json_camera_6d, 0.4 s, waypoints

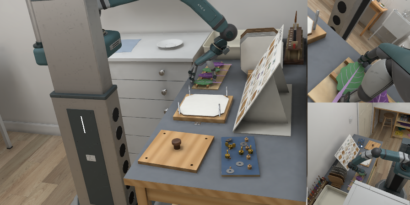R 226 -102 1702, 8 94 33, -97 0 23, 83, tips 15 0 124, 21 100 126, 4 96 125. Base. Camera 711, -12 -89 -44
{"arm": {"position": [0.226, -0.102, 1.702], "rotation": [-0.211, 0.341, -0.916, -0.974, 0.004, 0.226], "gripper": 0.083, "thumb": [0.015, 0.000, 0.124], "index": [0.021, 0.100, 0.126], "middle": [0.004, 0.096, 0.125]}, "base": [0.000, 0.000, 0.000]}

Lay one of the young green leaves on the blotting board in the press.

{"arm": {"position": [0.219, -0.201, 1.659], "rotation": [-0.421, 0.227, -0.878, -0.895, 0.053, 0.443], "gripper": 0.081, "thumb": [0.015, 0.001, 0.124], "index": [0.021, 0.101, 0.126], "middle": [0.004, 0.094, 0.125]}, "base": [0.000, 0.000, 0.000]}
